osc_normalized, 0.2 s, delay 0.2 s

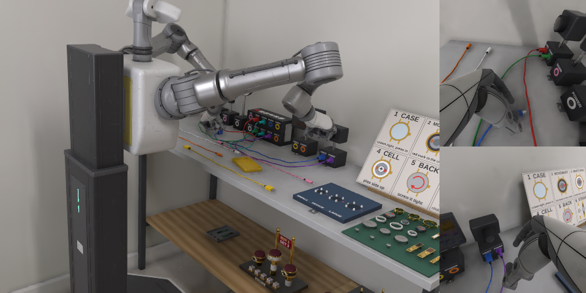R 646 -279 146, 40 42 -81, 72 -70 0, 22, tips 15 24 122, 17 77 124, 7 47 80, -11 44 71. L 625 289 21, 61 -1 -80, 27 -94 22, 7, tips 17 -34 122, 19 -67 124, 7 -47 80, -11 -43 71. Base. Camera -718 -1358 655, 60 73 -32, 78 -62 6

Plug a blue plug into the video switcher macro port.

[0.000, 0.000, 0.000, 0.000, 0.000, 0.000, 0.58, 0.000, 0.000, 0.000, 0.000, 0.000, 0.000, 0.000, 0.000, 0.000, 0.000, 0.000, 0.000, 0.007, -0.025, -0.005, 0.000, 0.000, 0.000, 0.86, 0.000, 0.000, 0.000, 0.000, 0.000, 0.000, 0.000, 0.000, 0.000, 0.000, 0.000, 0.000, 0.000, 0.000, 0.000]
